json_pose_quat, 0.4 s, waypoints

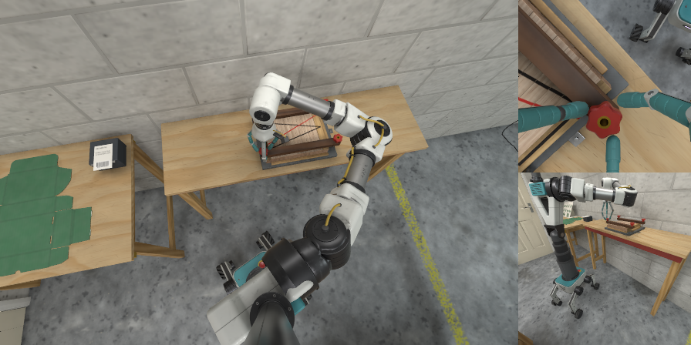R 439 -292 923, 0 0 -100, 13 99 0, 40, tips 0 -26 198, 28 6 199, -16 20 199. Base. Head -34 69. Camera 98 -41 1788, 30 -20 -93, -56 -83 0
{"arm": {"position": [0.439, -0.292, 0.923], "rotation": [0.001, -0.063, -0.998, 0.001], "gripper": 0.040, "thumb": [0.000, -0.026, 0.198], "index": [0.028, 0.006, 0.199], "middle": [-0.016, 0.020, 0.199]}, "base": [0.000, 0.000, 0.000], "head": [-0.599, 1.200]}

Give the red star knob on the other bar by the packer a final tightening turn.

{"arm": {"position": [0.439, -0.292, 0.933], "rotation": [0.001, -0.060, -0.998, 0.001], "gripper": 0.043, "thumb": [0.000, -0.028, 0.199], "index": [0.024, 0.014, 0.199], "middle": [-0.023, 0.014, 0.200]}}
